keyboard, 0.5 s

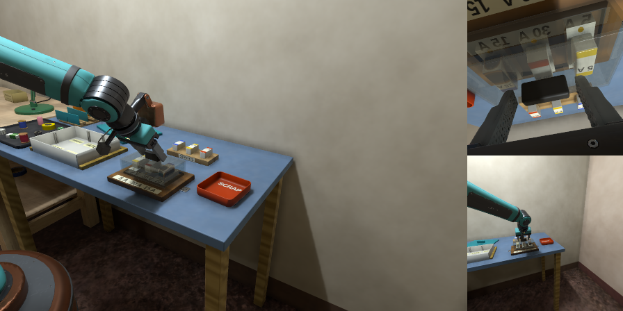R -222 337 730, 27 82 51, -89 0 47, 68. Camera 1203, 2 41 91, 100 -5 0

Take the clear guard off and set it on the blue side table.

> a1 r5 x29
